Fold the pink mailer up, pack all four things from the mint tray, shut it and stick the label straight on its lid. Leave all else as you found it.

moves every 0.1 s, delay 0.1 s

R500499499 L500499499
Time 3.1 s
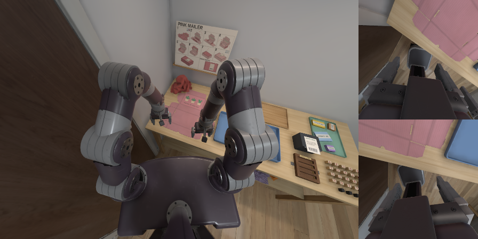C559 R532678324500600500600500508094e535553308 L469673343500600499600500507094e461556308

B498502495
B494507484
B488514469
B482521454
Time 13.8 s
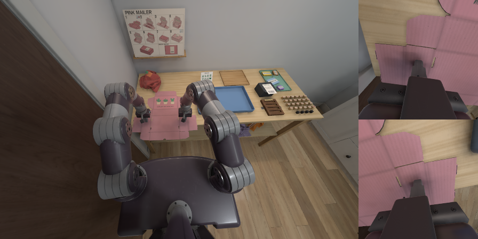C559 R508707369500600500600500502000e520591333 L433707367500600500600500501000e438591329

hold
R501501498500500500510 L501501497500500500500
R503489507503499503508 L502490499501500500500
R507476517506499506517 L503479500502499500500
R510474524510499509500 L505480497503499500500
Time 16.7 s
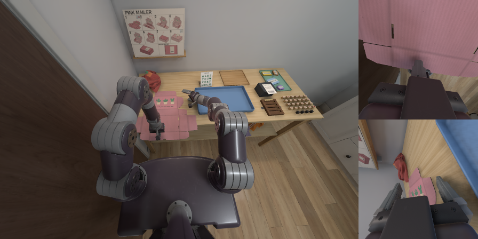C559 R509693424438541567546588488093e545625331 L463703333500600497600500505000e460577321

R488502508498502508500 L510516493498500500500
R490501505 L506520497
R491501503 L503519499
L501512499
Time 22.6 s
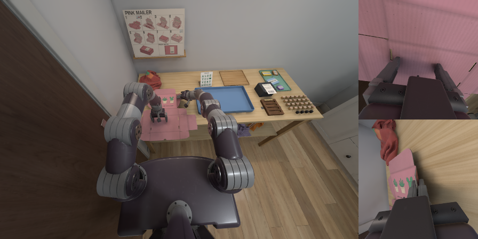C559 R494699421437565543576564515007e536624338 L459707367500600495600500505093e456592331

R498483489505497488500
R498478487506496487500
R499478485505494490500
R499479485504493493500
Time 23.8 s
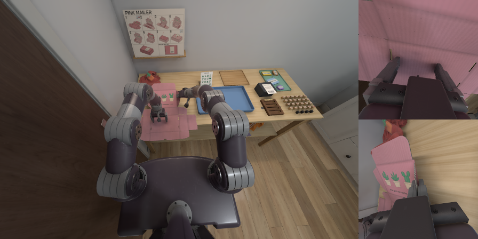C559 R494686413447571546585543531007e533603332 L459707367500600496600500506093e456592331

hold
hold
hold
L500493499
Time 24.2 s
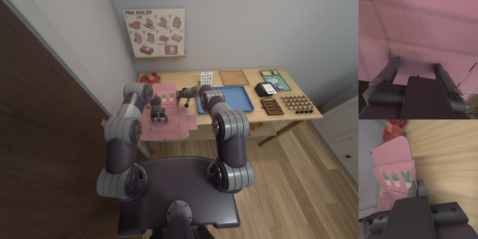C559 R494686413447571546585543531007e533603332 L459707367500600496600500506093e456592331

L498484499500500499495
L492473505503500499500
R500498497 L485463510506500499491
L479456516509500500500
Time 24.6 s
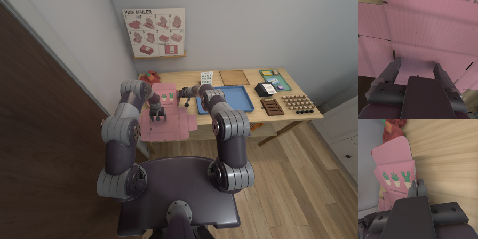C559 R494685412447572545585543531007e533602331 L457699368501600498600499505081e453582327

L476455520511499500493
L475455522511499500500
L475456522511499501493
L474455522511500502500
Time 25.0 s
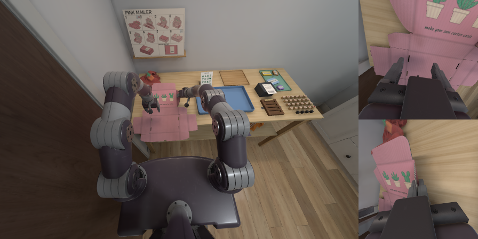C559 R494685413447572545585543531007e533602331 L447680377502599514600497506067e447570321

L474455522511500502493
L475455522511499502500
L477458520510499502500
L485473512506499501500
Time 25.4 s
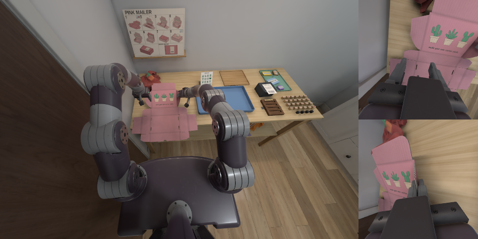C559 R494685413447572545585543531007e533602331 L436660387499595531600499507060e442561314

hold
hold
hold
hold
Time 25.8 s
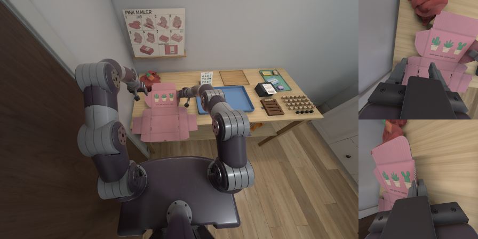C559 R494685413447572545585543531007e533602331 L433656389498594534600499507060e442560314

hold
hold
L500500498
hold
hold
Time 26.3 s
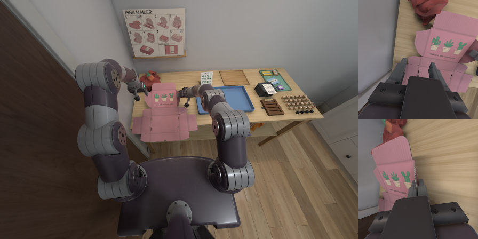C559 R494685413447572545585543531007e533602331 L433656389498594534600499507060e442560314

hold
R500499498
R500499497 B501500500
R501499496 B503500500
R501500495 B504500500
R501500494 B506500500
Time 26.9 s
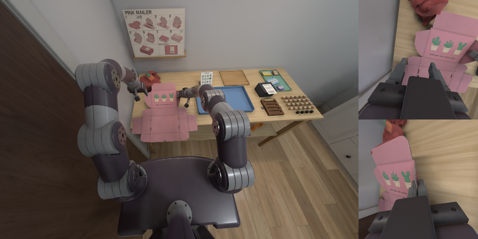C559 R494685412447572546585543531007e533601331 L433656389498594534600499507060e442561314

R501499492 L501499499 B507500500
R501499491 B508500500
R501499490 B509500500
R500499489 B511500500
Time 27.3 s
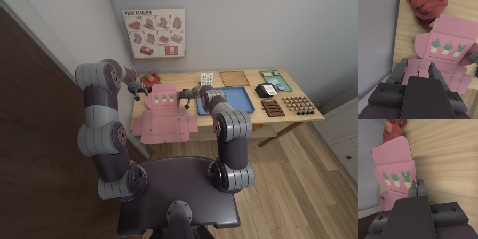C559 R495685408447572546585543531007e534600329 L433656389498594534600499507060e442560314

R500499488 L500499499 B512500500
R501500487 B513500500
R501499486 B514500500
R501499485 B514500500
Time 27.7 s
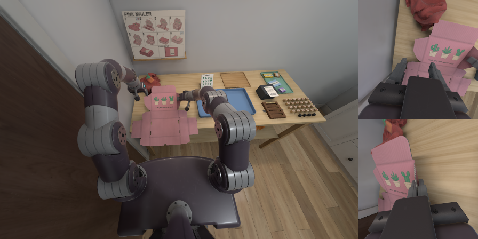C559 R495685403447572545585543531007e534598326 L433656389498594534600499507060e442560315

R501499484 B515500500
R501499483 B516500500
R501499483 B516500500
R501500483 B516500500
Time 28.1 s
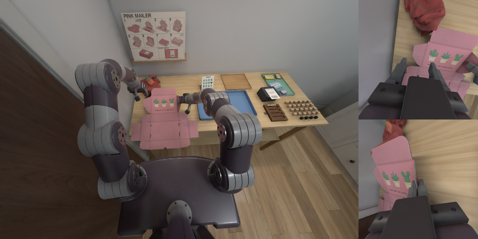C559 R495685397447572546585543531007e534595321 L433656389498594534600499507060e442561315

R501500483 B517500500
R501499483 B517500499
R501499483 B517500499
R502499483 B517500500
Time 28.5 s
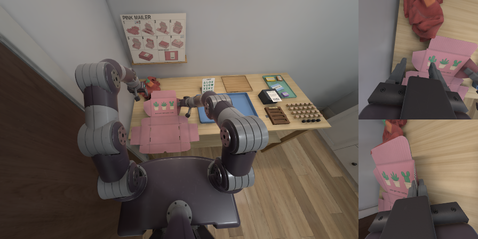C559 R496685390447572545585543531007e535593316 L433656389498594534600499507060e442561315

R502499483 B516500500
R501499483 B516500500
R501499483 B516500500
R501500485 B515500500
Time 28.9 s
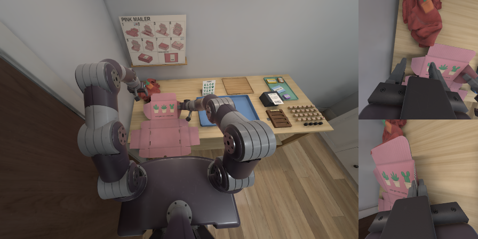C559 R496685382447572546585543531007e535592310 L433656389498594534600499507060e442560315

R501500486 B514500500
R501499486 B513500500
R501499487 B513500500
R501499488 B512500500
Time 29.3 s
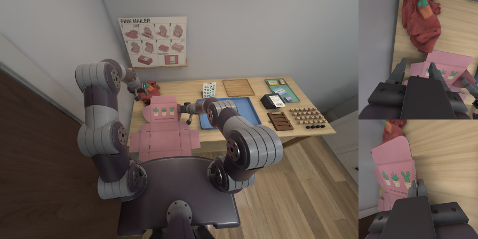C559 R497685377447572545585543531007e536591306 L433656389498594534600499507060e442560315

R501499489 B510500500
R501499490 B509500500
R501499491 B508500500
R500500493 B507500500
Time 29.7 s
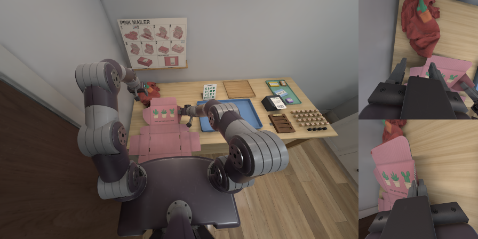C559 R497685372447572545585543531007e536590303 L433656389498594534600499507060e442560314

R500500495 B505500500
R500499496 B504500500
R501498496
hold
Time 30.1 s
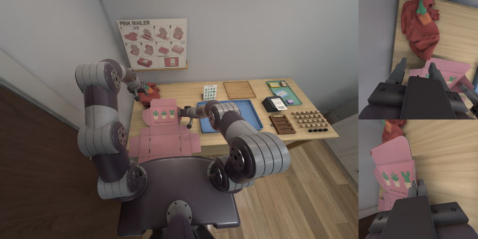C559 R497685370447572545585543531007e536589302 L433656389498594534600499507060e442560314

hold
hold
hold
R501498499500500500500 L501503501499487495500
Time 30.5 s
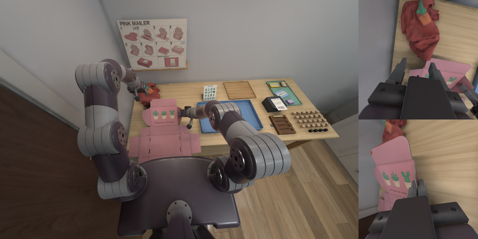C559 R497685370447572545585543531007e536589302 L433656389498594534600499507060e442561314

L502506502498473491500
L502508502497468489500
L502508502497468489497
R500499499 L502508502497468490500
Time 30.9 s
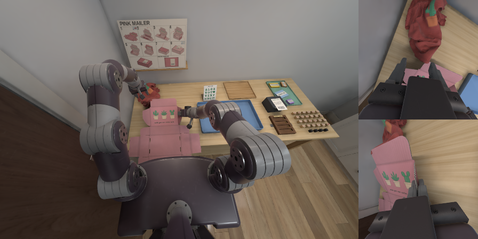C559 R497685370447572545585544531007e536588302 L434659390498596529589488544060e442564317

L503508501497468491500
L503507502497468491500
L502507502498468491500
L502508502498468492500
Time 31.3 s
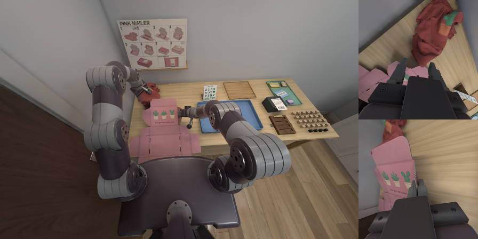C559 R497685370447572545585544531007e536588302 L434663391499597524556481581057e442568321

L502508502497468493500
L502508502497467493500
L502510502497469493500
L502516502499478495500
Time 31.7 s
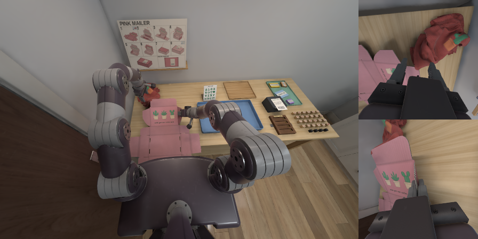C559 R497685370447572545585544531007e536588302 L435667393498598519509481598057e442574324

L501523502500488498500
L501527502
L501527502
L500526502
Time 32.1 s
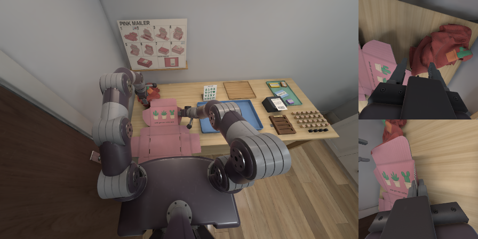C559 R497685370447572545585544531007e536588302 L436678394498599517493483598057e442582328

L500525502
L500525502
L500524501
L500515501
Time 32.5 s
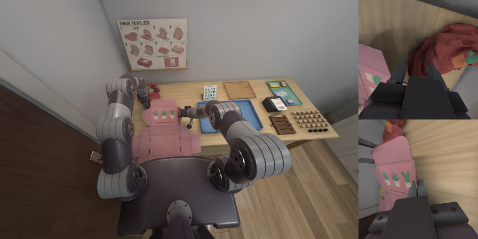C559 R497685370447572545585544531007e536588302 L436689395498599517493483598057e442590331

L500504500500500500460
L500499499500500500490
L500498499501500500490
L501499499501500500490
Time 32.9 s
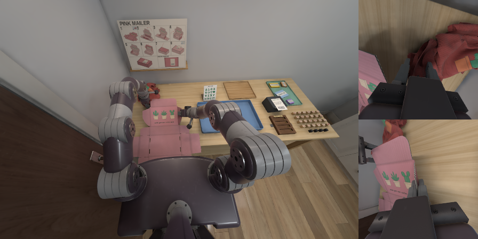C559 R497685370447572545585544531007e536588302 L435692396499599517493483598047e442592331

L501499499500500500490
L500499499500500500490
L500499499500500500490
L500499498500500500490
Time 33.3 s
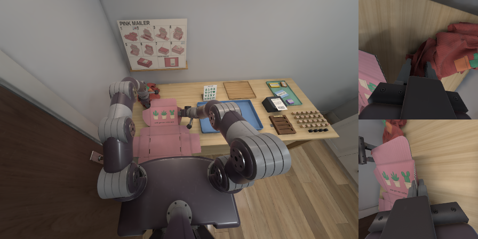C559 R497685370447572545585544531007e536588302 L436692396499598518493482598016e442592331

L500499499500500500490
L500499499500500500492
L500499499500500500492
L501498499500500500495
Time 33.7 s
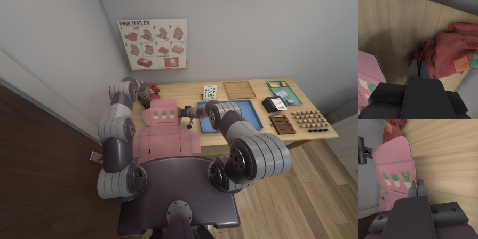C559 R497685370447572545585544531007e536588302 L436692396499598517493483598009e442592331

L501498499500500500495
L500499499
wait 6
L500498500
hold
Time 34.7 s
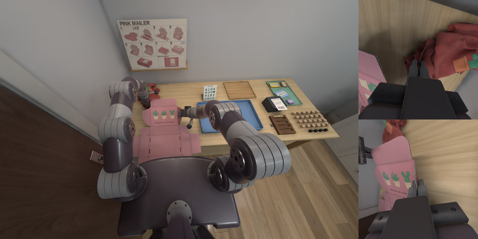C559 R497685370447572545585544531007e536588302 L435692396499599517493483598008e442592331

hold
hold
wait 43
L498493501501500500500
L496486502502500500500
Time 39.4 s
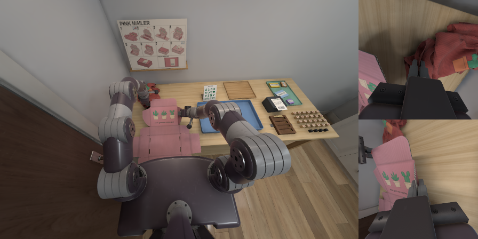C559 R497685370447572545585544531007e536588302 L435691396499598518493482598007e442591331

L495484503502500500500
L495485504502500500500
L495486505502500500500
L495488504
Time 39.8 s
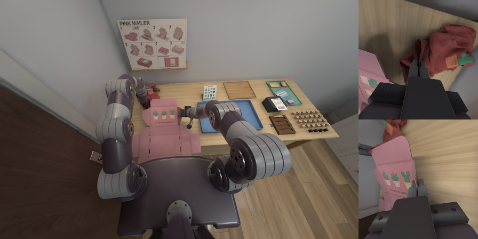C559 R497685370447572545585544531007e536588302 L433685398499598521493479598007e441588330

L494491505502500500500
L494492505
L494493505502500500500
L495494505
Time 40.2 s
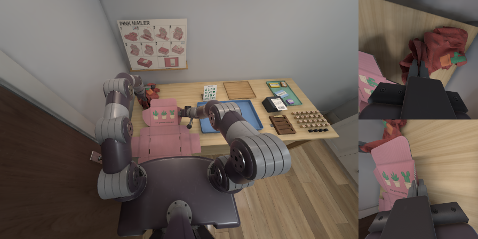C559 R497685370447572545585544531007e536588302 L430682401499597523493477597007e439587330

L495494505502500501500
L494494505
L494493505502500500500
L495494505
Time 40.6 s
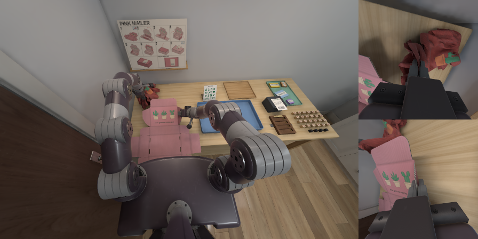C559 R497685370447572545585544531007e536588302 L428680403498597525493475597007e438587330

L497495503
hold
hold
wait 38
L501495512506500501500
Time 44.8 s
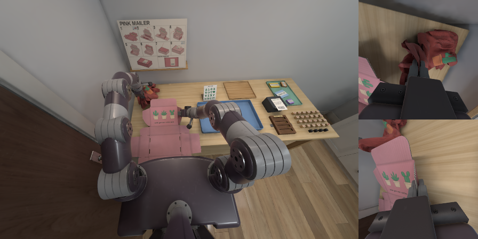C559 R497685370447572545585544531007e536588302 L427679404498597525493474596007e438588330

L503491525512500501500
L503489530514500501500
L503489531515500501500
L503492531516500501500
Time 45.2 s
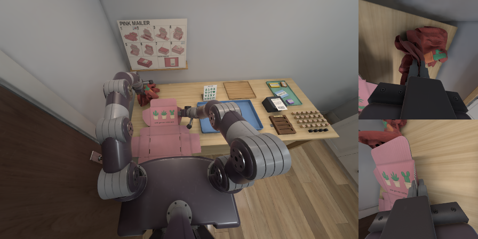C559 R497685370447572545585544531007e536588302 L427676415497592540493460591007e438590331

L504495531516500501500
L504499531517500501500
L504501529518500501500
L504503528518500501500
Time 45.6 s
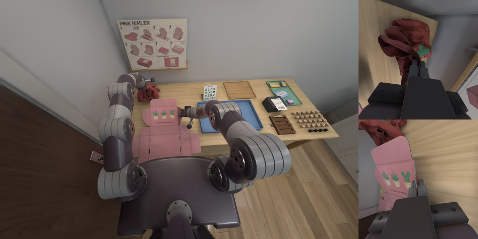C559 R497685370447572545585544531007e536588302 L429675428495580560494440580007e440597333

L504506526518500501500
L504512519515500501500
L503518511512500501500
L503521504509500501500
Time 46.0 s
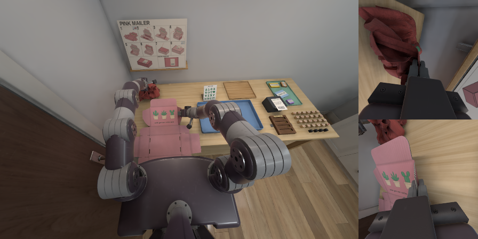C559 R497685370447572545585544531007e536588302 L430680438494565576495424565007e440611333

L503521499507500501500
L502513497
hold
hold
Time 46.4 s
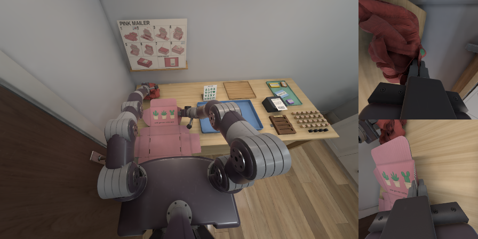C559 R497685370447572545585544531007e536588302 L431687439494559580496419559007e441621330

hold
hold
hold
hold
hold
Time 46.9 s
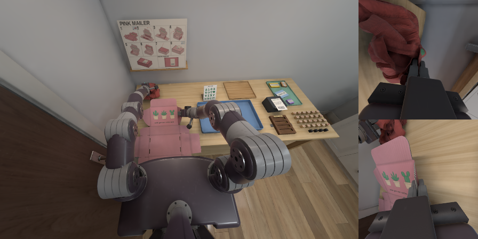C559 R497685370447572545585544531007e536588302 L431687439494559580496419559007e441621330

hold
hold
hold
hold
hold
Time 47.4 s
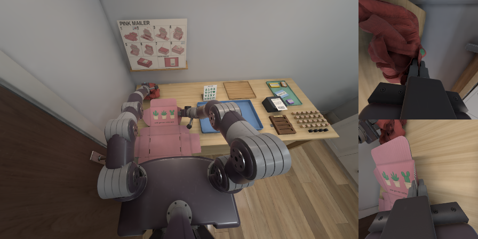C559 R497685370447572545585544531007e536588302 L431687439494559580496419559007e441621330

hold
hold
hold
hold
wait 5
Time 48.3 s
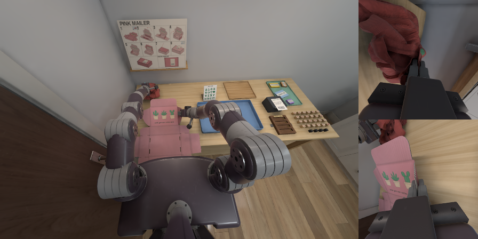C559 R497685370447572545585544531007e536588302 L431687439494559580496419559007e441621330

hold
hold
hold
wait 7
L501499498501500500533
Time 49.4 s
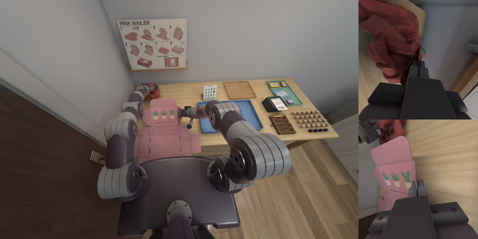C559 R497685370447572545585544531007e536588302 L431687439494559580496419559007e441621330

hold
hold
hold
hold
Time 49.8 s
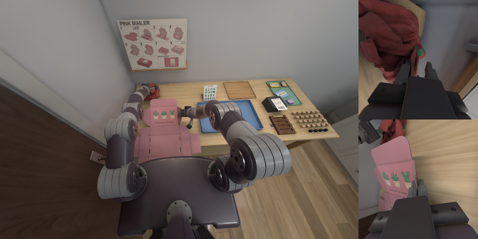C559 R497685370447572545585544531007e536588302 L431687438494559581496419558040e441622329

hold
L500494495497502501500
L500486488492504504500
L501479482489505505500
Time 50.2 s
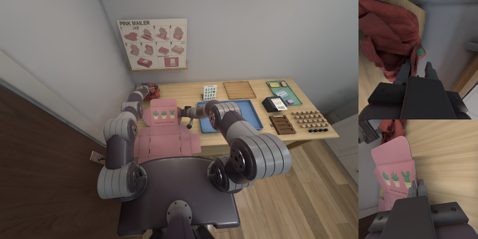C559 R497685370447572545585544531007e536588302 L431685436494563578499422563040e441616330

Re500501500 L501476478487505505500e499439509
Re499501500 L501477477487507506500e499447506
L501480477487508507500
L500483479488510509506
